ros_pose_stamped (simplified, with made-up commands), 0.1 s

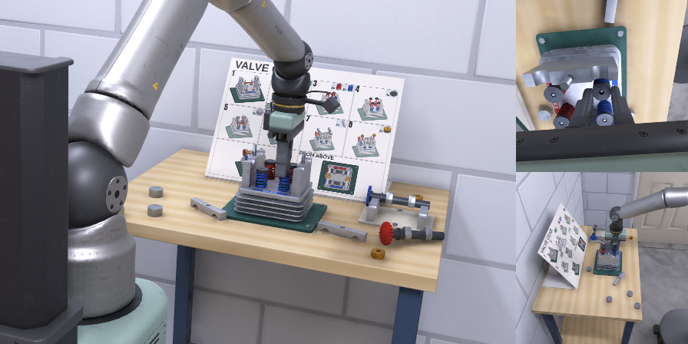R 611 -137 109, 0 0 -100, -100 -1 0, 23. Camera -808 -461 545, 92 24 -29, 28 -96 8
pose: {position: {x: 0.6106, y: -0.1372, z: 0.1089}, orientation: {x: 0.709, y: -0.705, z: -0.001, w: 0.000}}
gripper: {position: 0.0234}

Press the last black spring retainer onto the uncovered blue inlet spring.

pose: {position: {x: 0.6105, y: -0.1372, z: 0.1091}, orientation: {x: 0.710, y: -0.704, z: -0.001, w: 0.000}}
gripper: {position: 0.0384}
